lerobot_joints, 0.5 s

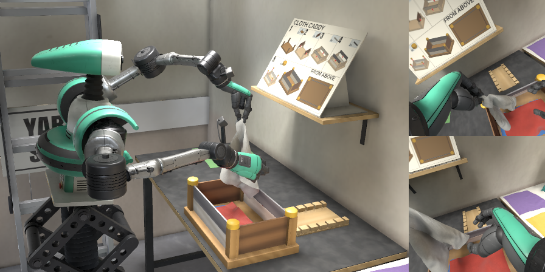R joints 86 109 -79 130 -99 30 -104, 466 -329 1048, 37 65 -66, 87 -50 0, 46, tips 15 16 125, 24 77 126, 6 77 126, -9 40 66, -21 39 60. L joints 130 -8 -93 67 87 -82 82, 502 -191 1171, 2 -13 -99, -100 -6 -1, 0, tips 13 -40 125, 24 -49 125, 7 -51 127, -10 -43 56, -22 -42 51. Torso joints 242. Base. Camera -215 -1569 1660, 37 87 -34, 92 -38 2
{"right_j1.pos": 86.2, "right_j2.pos": 108.8, "right_j3.pos": -79.4, "right_j4.pos": 130.4, "right_j5.pos": -98.8, "right_j6.pos": 30.2, "right_j7.pos": -104.0, "right_grip.pos": 47, "right_thumb_x.pos": 14.7, "right_thumb_y.pos": 16.5, "right_thumb_z.pos": 124.7, "right_index_x.pos": 24.2, "right_index_y.pos": 77.1, "right_index_z.pos": 125.7, "right_middle_x.pos": 6.1, "right_middle_y.pos": 76.9, "right_middle_z.pos": 125.8, "right_ring_x.pos": -9.5, "right_ring_y.pos": 39.9, "right_ring_z.pos": 66.3, "right_little_x.pos": -21.0, "right_little_y.pos": 39.3, "right_little_z.pos": 59.9, "left_j1.pos": 129.8, "left_j2.pos": -8.0, "left_j3.pos": -92.9, "left_j4.pos": 66.7, "left_j5.pos": 86.7, "left_j6.pos": -82.1, "left_j7.pos": 82.0, "left_grip.pos": 0, "left_thumb_x.pos": 13.5, "left_thumb_y.pos": -40.1, "left_thumb_z.pos": 125.1, "left_index_x.pos": 23.6, "left_index_y.pos": -48.9, "left_index_z.pos": 125.3, "left_middle_x.pos": 6.8, "left_middle_y.pos": -51.2, "left_middle_z.pos": 126.6, "left_ring_x.pos": -10.4, "left_ring_y.pos": -42.7, "left_ring_z.pos": 55.9, "left_little_x.pos": -21.9, "left_little_y.pos": -41.6, "left_little_z.pos": 50.9, "t1.pos": 241.7, "forward.pos": 0.0, "left.pos": 0.0, "turn_left.pos": 0.0}

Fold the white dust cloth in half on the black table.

{"right_j1.pos": 86.9, "right_j2.pos": 107.0, "right_j3.pos": -78.7, "right_j4.pos": 134.7, "right_j5.pos": -114.1, "right_j6.pos": 34.8, "right_j7.pos": -85.0, "right_grip.pos": 48, "right_thumb_x.pos": 14.8, "right_thumb_y.pos": 16.1, "right_thumb_z.pos": 124.7, "right_index_x.pos": 24.2, "right_index_y.pos": 77.3, "right_index_z.pos": 125.7, "right_middle_x.pos": 6.0, "right_middle_y.pos": 76.9, "right_middle_z.pos": 125.7, "right_ring_x.pos": -9.5, "right_ring_y.pos": 39.9, "right_ring_z.pos": 66.4, "right_little_x.pos": -20.8, "right_little_y.pos": 39.3, "right_little_z.pos": 59.8, "left_j1.pos": 130.1, "left_j2.pos": -12.1, "left_j3.pos": -92.8, "left_j4.pos": 62.6, "left_j5.pos": 85.2, "left_j6.pos": -89.6, "left_j7.pos": 91.8, "left_grip.pos": 0, "left_thumb_x.pos": 20.4, "left_thumb_y.pos": -83.0, "left_thumb_z.pos": 100.0, "left_index_x.pos": 17.3, "left_index_y.pos": -28.8, "left_index_z.pos": 114.9, "left_middle_x.pos": 3.4, "left_middle_y.pos": -29.2, "left_middle_z.pos": 112.3, "left_ring_x.pos": -10.6, "left_ring_y.pos": -42.9, "left_ring_z.pos": 55.8, "left_little_x.pos": -21.4, "left_little_y.pos": -41.6, "left_little_z.pos": 50.8, "t1.pos": 241.5, "forward.pos": 0.1, "left.pos": 0.0, "turn_left.pos": 0.0}
